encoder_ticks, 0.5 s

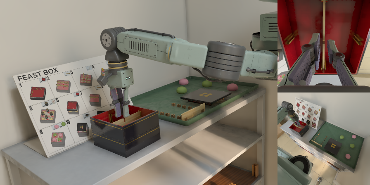R joints -100 102 80 94 -103 -98 92, 551 410 114, 0 0 -100, -100 -4 0, 14. Torso joints 618. Base. Camera -222 1027 458, 71 -64 -28, -69 -72 -10
909,3213,2963,3119,873,929,3093,14,618,0,0,2048

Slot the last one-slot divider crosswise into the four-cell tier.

865,3250,2903,3306,796,936,2939,17,619,0,0,2048
